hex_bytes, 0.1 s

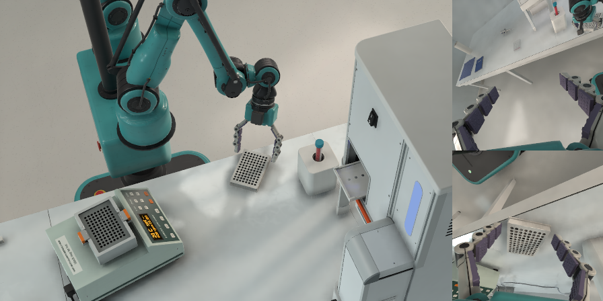R -9 1755 1302, -15 91 -40, 94 0 -35, 100. L 90 1403 1774, 53 62 -58, -85 37 -38, 116. Camera 1778, -4 80 60, 100 5 0

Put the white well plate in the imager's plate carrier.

8008008008008008007BA800800800800800800000
